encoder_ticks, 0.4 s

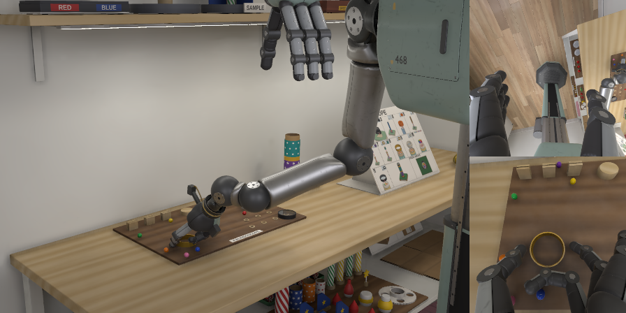R joints -6 11 1 87 52 -52 111, 442 -520 25, 24 -63 -74, -93 -37 0, 71, tips 0 -45 145, 23 104 128, 0 44 147, -23 -22 98. L joints 145 20 -119 104 -71 47 -102, 476 100 552, 0 0 -100, 0 -100 0, 126, tips 0 76 145, 23 -74 147, 0 -74 147, -23 -74 147. Torso joints 878. Base. Camera 894 872 634, -38 -89 -25, -92 39 0
1975,2169,2054,3035,2642,1456,3310,71,0,-45,145,23,104,128,0,44,147,-23,-22,98,3696,2279,690,3234,1241,2586,892,126,0,76,145,23,-74,147,0,-74,147,-23,-74,147,878,0,0,2048

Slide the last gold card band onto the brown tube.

1974,2169,2055,3037,2641,1455,3310,61,0,-38,145,23,104,128,0,40,147,-23,-22,98,3696,2279,690,3234,1241,2586,892,126,0,76,145,23,-74,147,0,-74,147,-23,-74,147,878,0,0,2048
